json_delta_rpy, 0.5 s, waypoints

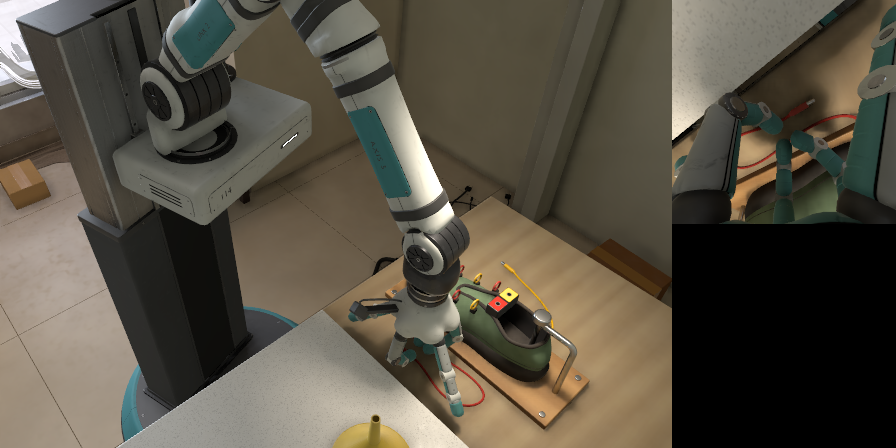R 550 -58 23, 0 0 -100, 29 96 0, 15, tips 0 -16 132, 113 -36 129, 9 12 132, -9 13 132, -113 -36 129. Base. Camera 730 -590 825, -39 61 -69, 84 54 0

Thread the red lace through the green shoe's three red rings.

{"arm": {"position": {"x": 0.2, "y": -2.0, "z": -26.6}, "rotation": {"roll": -0.1, "pitch": 0.2, "yaw": 5.1}, "thumb": {"thumb_x": 0.0, "thumb_y": -0.2, "thumb_z": 0.1}, "index": {"index_x": 0.0, "index_y": 0.1, "index_z": 0.2}, "middle": {"middle_x": 0.1, "middle_y": 0.3, "middle_z": 0.2}, "ring": {"ring_x": -0.2, "ring_y": 0.2, "ring_z": 0.2}, "little": {"little_x": 0.0, "little_y": 0.1, "little_z": 0.1}}, "base": {"forward": -0.1, "left": 0.0, "turn_left": 0.0}}
